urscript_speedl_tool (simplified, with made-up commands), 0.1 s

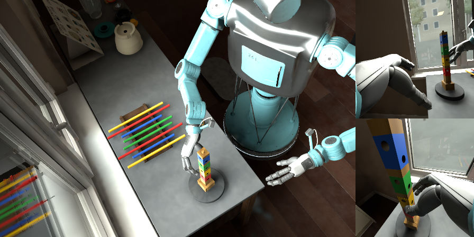R -39 1201 472, 44 70 -55, -80 3 -60, 43, tips 15 18 125, 24 75 125, 6 76 125. L 233 1200 442, -76 65 6, 48 49 73, 96, tips 15 12 123, 21 -106 124, 4 -106 125. Base. Camera 2094, -9 86 50, 99 11 0

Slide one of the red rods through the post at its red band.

right: speedl(in_tool([-0.080, 0.004, -0.176, 0.11, -0.13, -0.35]), a=5)
right: rq_move(201)
right: set_thumb([0.000, 0.023, 0.000])
right: set_index([-0.005, -0.033, 0.000])
right: set_middle([0.000, -0.033, 0.000])
left: speedl(in_tool([0.000, 0.000, 0.000, 0.00, 0.00, 0.00]), a=5)
left: rq_move(0)
left: set_thumb([0.000, 0.000, 0.000])
left: set_index([0.000, 0.000, 0.000])
left: set_middle([0.000, 0.000, 0.000])
set_base([0.000, 0.000, 0.00])
